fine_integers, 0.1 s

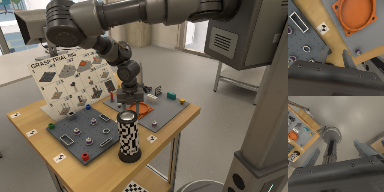R 330 -201 489, 0 0 -100, 0 -100 0, 110. L 246 427 80, 1 0 -100, -28 -96 0, 44. Base. Camera -428 604 601, 80 -28 -53, -34 -94 -1
32956,-20134,48924,-31399,2,-32,11000,24613,42689,7961,31084,-4381,102,4440,0,0,0

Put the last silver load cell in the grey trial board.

32977,-20147,48906,-31392,0,-58,11000,22540,37504,7747,31039,-4391,35,4441,-2,2,-3
